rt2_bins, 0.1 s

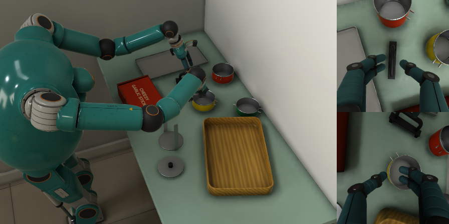R 610 11 862, 14 45 -88, 94 22 26, 24, tips 0 -21 145, 12 21 146, -12 21 146. L 642 194 869, 35 -6 -93, -21 -98 -2, 29, tips 0 23 145, 12 -23 146, -12 -24 146. Base. Camera 153 -1271 2151, 18 68 -71, 96 -28 -2

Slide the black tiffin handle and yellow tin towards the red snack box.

0 128 128 120 128 128 128 212 128 131 127 128 127 129 128 127 129 128 128 123 128 131 128 205 128 132 130 128 125 129 128 126 129 128 128 128
